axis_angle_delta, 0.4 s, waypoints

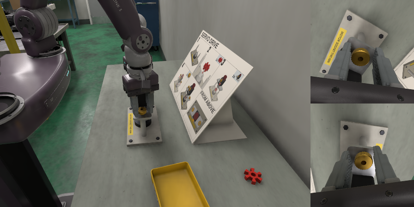R 390 -60 124, -1 0 -100, -95 -30 1, 38. L 390 97 123, -1 1 -100, 95 30 -1, 38. Base. Camera 379 -579 489, 8 83 -55, 99 -12 -4

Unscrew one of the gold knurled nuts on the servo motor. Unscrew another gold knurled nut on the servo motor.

right position: -0.7 0.2 -0.1; rotation: -0.01 -0.01 -1.00 56.1
left position: 0.5 -0.1 0.1; rotation: -0.01 0.01 -1.00 56.3
base: 0.0 0.0 0.0
